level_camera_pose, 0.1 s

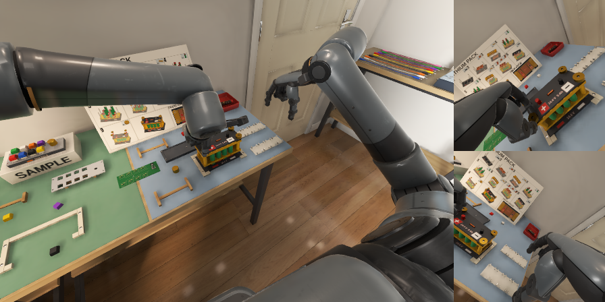R 168 326 497, -1 100 0, -53 -1 85, 53, tips 17 -1 124, 28 93 126, 6 44 75, -13 40 67. L -74 404 391, -1 100 0, 45 1 -90, 5, tips 16 -31 123, 25 -61 124, 6 -44 66, -13 -41 59. Base. Camera 504, 0 73 69, 100 0 0
R542582374499600500447499585053t500500500i500500500m500500500r500500500 L481601348499600500545501410005t500500500i500500500m500500500r500500500 B500500500

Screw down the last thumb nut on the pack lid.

R542581374499600500447499585053i500499500 L481601348499600500538501408000t504479493i498521491m500500498r500499498
